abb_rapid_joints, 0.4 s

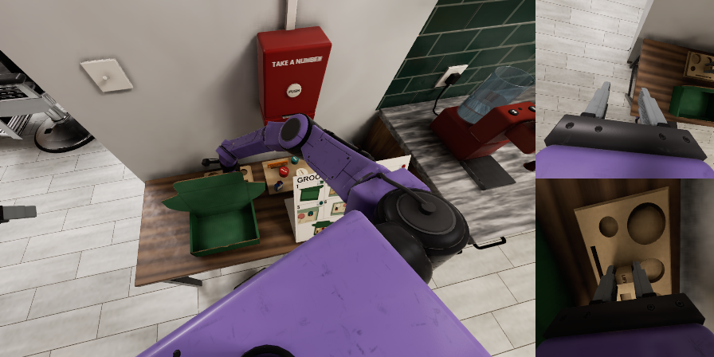R joints 76 11 49 49 107 47 -53, 583 -123 34, 6 16 -98, 94 -34 0, 29. L joints 139 67 32 99 89 61 -15, 572 385 365, 40 -14 -91, -34 -94 0, 50. Torso joints 828. Base. Head -32 60. Camera 107 -35 827, 43 -27 -86, -53 -85 0
T_ROB_R: MoveAbsJ [76.0,11.5,48.6,49.4,107.2,46.6,-53.2], vmax, fine, tool0;
T_ROB_R: g_MoveTo 29.4;
T_ROB_L: MoveAbsJ [138.9,66.9,32.4,99.0,88.8,60.6,-14.8], vmax, fine, tool0;
T_ROB_L: g_MoveTo 50.2;
Set_torso [827.9];
Set_base [0.0,0.0,0.0];
Set_head [-32.0,59.6];

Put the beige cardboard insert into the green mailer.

T_ROB_R: MoveAbsJ [84.6,15.5,47.0,61.1,105.1,47.3,-47.4], vmax, fine, tool0;
T_ROB_R: g_MoveTo 0.0;
T_ROB_L: MoveAbsJ [139.0,67.0,32.3,99.1,88.6,60.7,-14.8], vmax, fine, tool0;
Set_head [-31.8,59.6];
